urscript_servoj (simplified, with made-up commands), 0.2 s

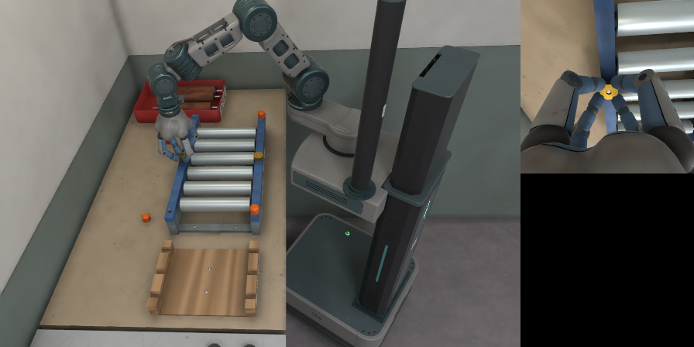R joints 2 -59 27 94 0 60 -108, 450 342 102, 0 0 -100, -97 25 0, 21, tips 0 -17 156, 21 0 157, 0 23 157, -19 0 157. Torso joints 586. Base. Camera -334 914 933, 45 -54 -71, -80 -60 -5
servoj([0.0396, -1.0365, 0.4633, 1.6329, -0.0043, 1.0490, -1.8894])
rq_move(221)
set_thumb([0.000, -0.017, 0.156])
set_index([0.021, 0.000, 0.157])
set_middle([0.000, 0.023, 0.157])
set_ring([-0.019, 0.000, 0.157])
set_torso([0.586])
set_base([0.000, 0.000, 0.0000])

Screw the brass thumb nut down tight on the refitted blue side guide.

servoj([-0.0021, -0.9960, 0.4465, 1.6567, 0.0106, 1.0421, -1.4300])
rq_move(244)
set_thumb([0.000, 0.002, 0.146])
set_index([-0.009, 0.000, 0.138])
set_middle([0.000, -0.008, 0.138])
set_ring([0.012, 0.000, 0.137])
set_base([0.000, 0.000, -0.0003])
